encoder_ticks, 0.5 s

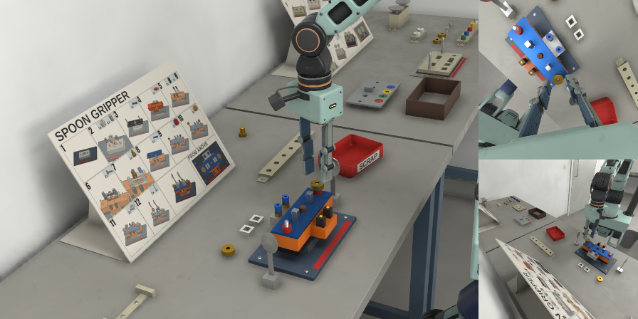R joints -8 9 -11 122 3 49 119, 408 -10 132, 0 0 -100, 84 -55 0, 38. Torso joints 293. Base. Camera 122 1139 814, 32 -82 -48, -94 -32 -8
1953,2156,1926,3436,2077,2603,3406,38,293,0,0,2048

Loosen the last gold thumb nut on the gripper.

1954,2168,1927,3446,2080,2580,3403,32,293,0,0,2048
